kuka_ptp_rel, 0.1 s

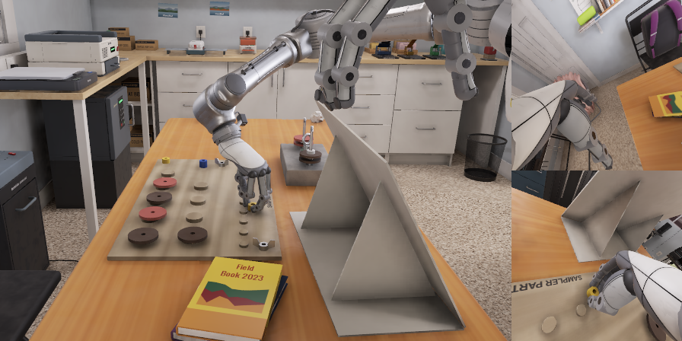R joints 63 60 -77 83 124 -72 -97, 590 -302 26, 0 0 -100, -50 86 0, 15, tips 16 35 134, 25 66 136, 7 65 135, -11 43 67. L joints 62 65 -30 120 65 -98 57, 638 284 388, 0 0 -100, -100 0 0, 104, tips 9 10 133, 25 -112 135, 6 -113 135, -11 -113 131. Torso joints 653. Base. Camera 864 626 453, -27 -90 -34, -96 28 2

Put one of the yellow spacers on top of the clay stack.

R: PTP_REL {A1 0.16, A2 0.25, A3 0.11, A4 0.27, A5 0.08, A6 -0.16, A7 0.19}
R: GRIP(0.0)
